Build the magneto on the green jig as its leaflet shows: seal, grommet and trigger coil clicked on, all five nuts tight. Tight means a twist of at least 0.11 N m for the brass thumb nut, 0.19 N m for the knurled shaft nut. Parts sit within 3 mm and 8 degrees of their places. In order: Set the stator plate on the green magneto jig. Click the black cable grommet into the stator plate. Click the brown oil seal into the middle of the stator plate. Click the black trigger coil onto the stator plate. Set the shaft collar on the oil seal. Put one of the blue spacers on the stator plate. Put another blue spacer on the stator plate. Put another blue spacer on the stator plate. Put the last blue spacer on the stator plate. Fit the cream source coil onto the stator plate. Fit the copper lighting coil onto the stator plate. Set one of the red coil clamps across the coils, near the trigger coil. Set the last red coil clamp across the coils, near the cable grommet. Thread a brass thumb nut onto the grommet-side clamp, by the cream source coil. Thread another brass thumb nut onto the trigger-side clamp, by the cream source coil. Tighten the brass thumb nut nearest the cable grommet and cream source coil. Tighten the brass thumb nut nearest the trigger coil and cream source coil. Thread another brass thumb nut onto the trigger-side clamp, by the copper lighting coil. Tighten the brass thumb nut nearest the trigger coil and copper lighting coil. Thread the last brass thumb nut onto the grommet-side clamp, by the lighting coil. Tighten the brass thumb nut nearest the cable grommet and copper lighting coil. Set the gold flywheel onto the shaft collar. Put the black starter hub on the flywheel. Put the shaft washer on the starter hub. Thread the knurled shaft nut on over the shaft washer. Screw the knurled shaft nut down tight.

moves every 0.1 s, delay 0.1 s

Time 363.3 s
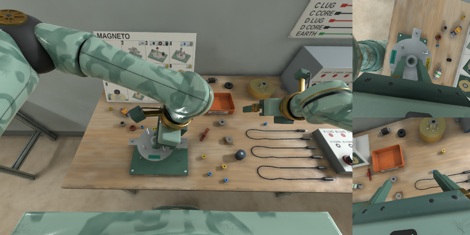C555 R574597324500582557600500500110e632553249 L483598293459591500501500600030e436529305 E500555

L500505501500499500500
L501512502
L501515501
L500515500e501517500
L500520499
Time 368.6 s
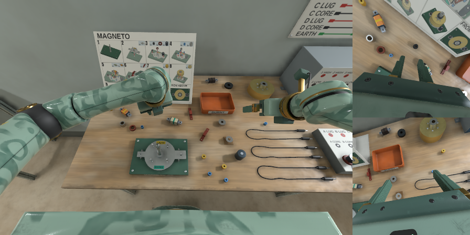C555 R574597324500582557600500500110e632553249 L477615336491594532597501522035e415573290 E500555

L496526522501518499500
L498517513501510499500
hold
hold
hold
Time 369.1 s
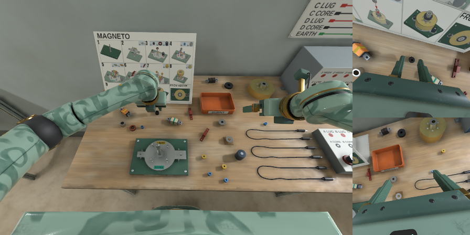C555 R574597324500582557600500500110e632553249 L476624344500594534600500499035e414576288 E500555

L501511500
L502520501
L502516501
L501508500
hold
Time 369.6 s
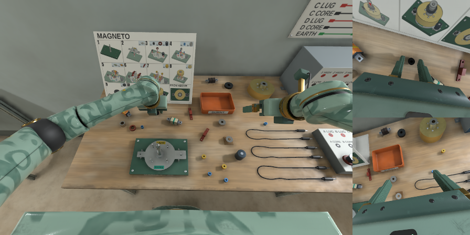C555 R574597324500582557600500500110e632553249 L476630345500594534600500499035e415578286 E500555

hold
L500500500500500500466
hold
L500499499
hold
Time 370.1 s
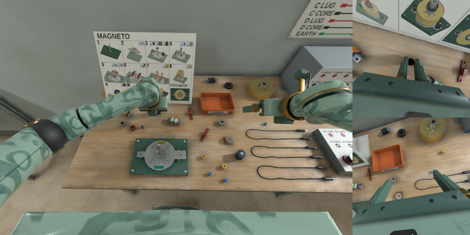C555 R574597324500582557600500500110e632553249 L477631345501594534600500499016e415578286 E500555

hold
hold
L498481494500509500500
L497464486500519500500
L494467475500525500500
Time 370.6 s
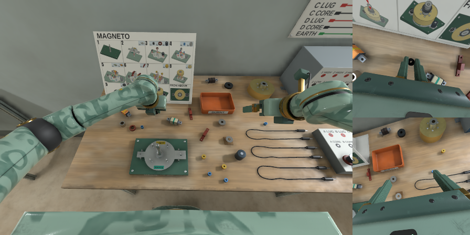C555 R574597324500582557600500500110e632553249 L476623342505594534599500485017e410575286 E500555

L492478464500529501500
L490487456500532501500
L490494450499534500500
L489498447499534500500
L488500447499534501500
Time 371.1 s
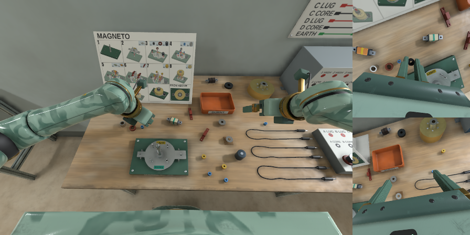C555 R574597324500582557600500500110e632553249 L471616318524594526573500431017e391572276 E500555

L490503450499535501500
L491505455499534500500
L492510460499527500500
L493514467499518500500
L496510481499510500500
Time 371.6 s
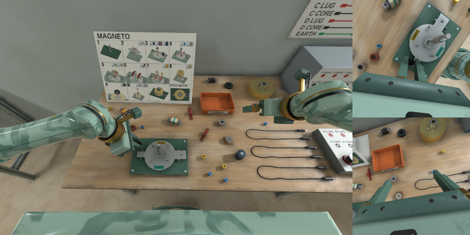C555 R574597324500582557600500500110e632553249 L466620295533594509528500404017e380570264 E500555

hold
hold
hold
L501503499
L502507499
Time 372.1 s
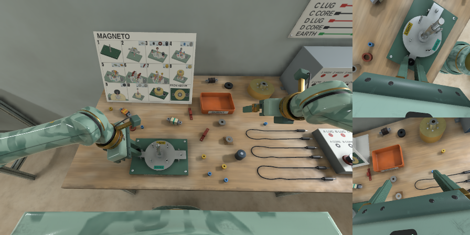C555 R574597324500582557600500500110e632553249 L466622293533594508525499403017e380570263 E500555

L502509500
L500509499
L499506499
hold
L500500500
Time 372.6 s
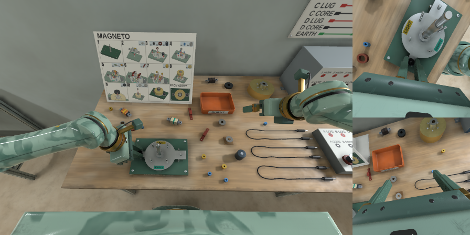C555 R574597324500582557600500500110e632553249 L466625293533594508525499403017e380572262 E500555

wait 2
L500503500
L500506500
L500509500
L500511500500500501500
L500511500
hold
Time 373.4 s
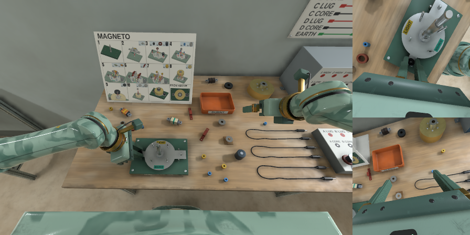C555 R574597324500582557600500500110e632554249 L466626294534594509525500403017e380572262 E500555

hold
L500507500
L500504500
L500500500
L500497500
L500496500
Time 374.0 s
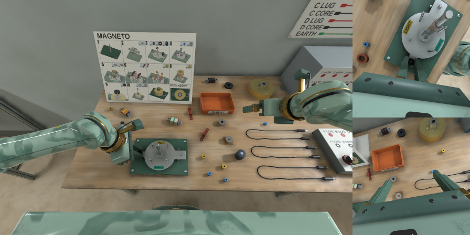C555 R574597324500582557600500500110e632553249 L466625293533594508525500403016e380572262 E500555

hold
hold
hold
L500500500
L500502500500500499510
hold
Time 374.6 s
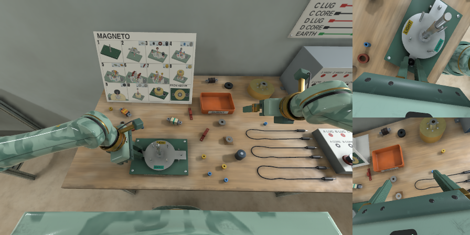C555 R574597324500582557600500500110e632553249 L466625293533594508525500403016e380572262 E500555

hold
hold
R499502497500502500460 L499498499500498501500
R493509486498515500460 L498485502500485502500
R487516475495529501460 L497473506499472502518
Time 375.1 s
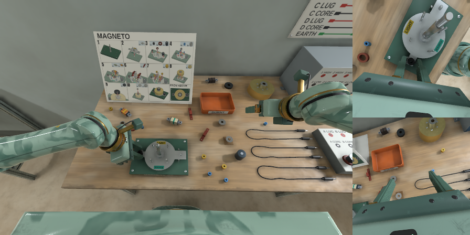C555 R573599321505583556600500491070e631556251 L466623294531594511534500406026e380571263 E500555

R486517472495536501478 L495477511498465502500
R486516472496536501500 L493486516498462503500e510500514
R486516474496536501500e473512538 L491492520497459503500
R486516476496538502500e477488546 L489498523496457502500
R487515477496539503500e479472547 L488502527496455502500
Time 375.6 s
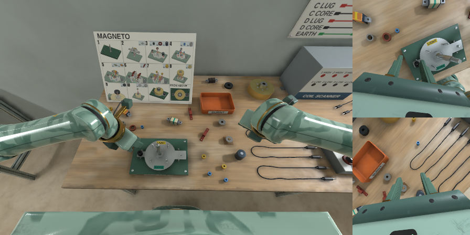C555 R565608307533588535571501430048e617565270 L461615303512597523589500454044e385569271 E500555

R490514477496539503500e481473538 L486505531495452501500
R491515477497535503500 L485507532495450500500
R489519476498524503500 L486509529495450499500
R489519478499513502500 L488512524496452498500
R494511487499506500500 L490518520497457498500
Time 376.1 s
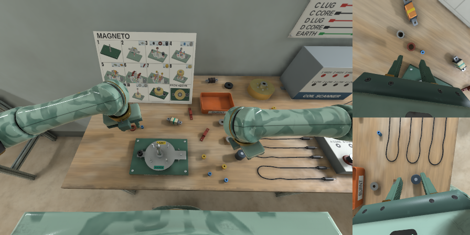C555 R559618294541590512526500404048e609559282 L454620319493599515590500544044e392568280 E500555

L492519517497466498500
L496511509499483499500
L500503502500496500500
hold
L500499499
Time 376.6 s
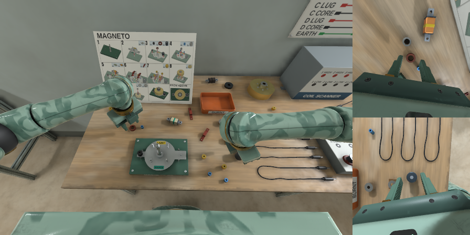C555 R559619293541590510525500403048e608560283 L452626324490599509571501570044e395569281 E500555

L499503500
L499513500
L499520500
L499516500
L499508500
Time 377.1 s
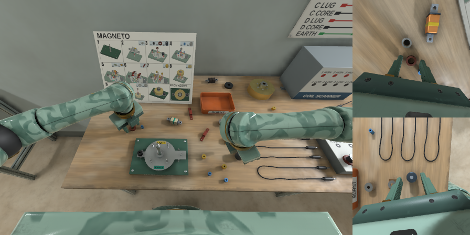C555 R559619293541590510525499403048e608560283 L451632324490599509572501570044e396572280 E500555

hold
hold
L500500499
L500498499
hold
L500498500
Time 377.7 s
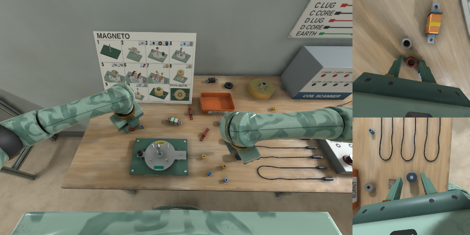C555 R559619293541590510525499403048e608560283 L451632324490599510572501570044e396572279 E500555

L500499500500500500460
L500499500500500500460
L501499499500500500460
L500500499500500500490
L500500500501500500490
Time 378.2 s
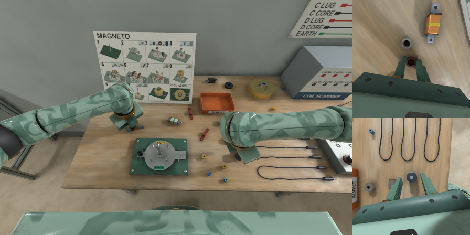C555 R559619293541590510525499403048e608560283 L451632324490599509572501570027e396572280 E500555

L500499500501500500490
hold
hold
hold
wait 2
R501509500 L502482497500504500500
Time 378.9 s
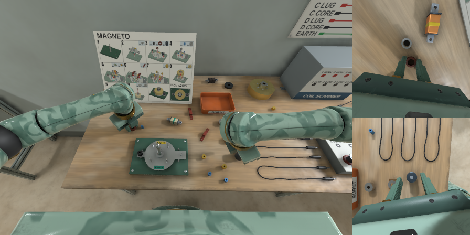C555 R559619293541590510525499403048e608560283 L451632324490599510572500570027e396572280 E500555

R502519500500500501500 L506465494500508500500
R502520500 L512461489499511500500
R501517500 L518465483499514500500
R500512500 L521470479500516500500
R499506499501500500460 L523474477500516500500
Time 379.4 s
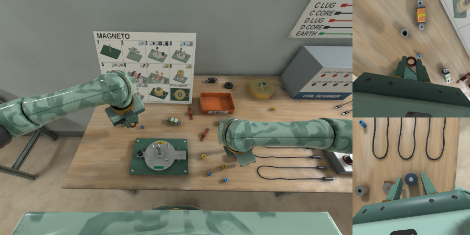C555 R560628294541591510525499403048e608567279 L459613317493599512586499552027e395563284 E500555

R499501499501500500460 L527476475499517501500e513491513
R500500499500499500469 L530477472499517501500
L531478471500517500500
L528482473500517500500
L525486476500517500500
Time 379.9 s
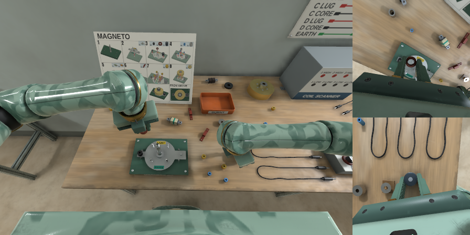C555 R559629294541591510525500403030e608568278 L474602303497599514598500522027e404557293 E500555

L523490479499516500500
L520498481499514500500
L518506483500511500500
L511506490500506499500
L503502497500502499500
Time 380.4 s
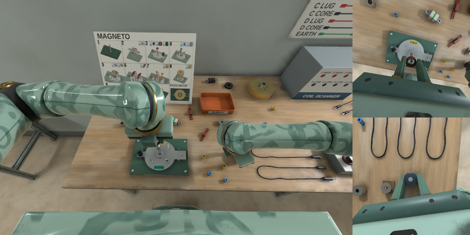C555 R559629294541591510525500403030e608568278 L484601294500599514600500499027e413558296 E500555

L500500499
hold
L500500500
L499503500
L499507501e500510497
L500511501e500514495
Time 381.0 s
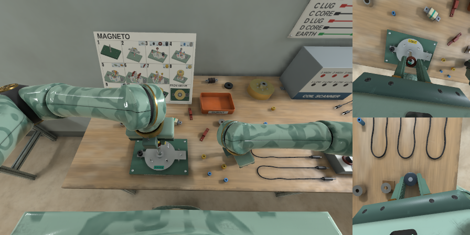C555 R559629294541591510525500403030e608568279 L484602294500599514600500499027e413560296 E500555

L500515500e499515493
L500520499e499519490
L499525499e498524488
L499526499e498524487
L500524500e499520487
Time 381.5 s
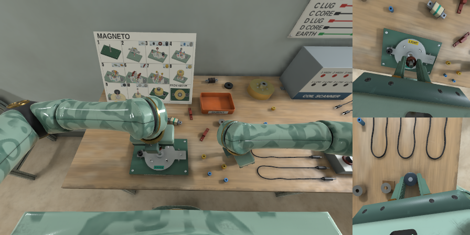C555 R559628293541591510525500403030e608567279 L484613294500599514600500499027e412571290 E500555

L500514500e500512491
hold
hold
hold
hold
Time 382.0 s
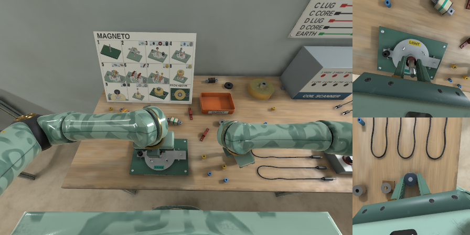C555 R559629294541591510525500403030e608567278 L484619294500599514600500499027e412575288 E500555

hold
L500499500
hold
L500499500
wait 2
L501503499
L501506499
L500508499
L500509499
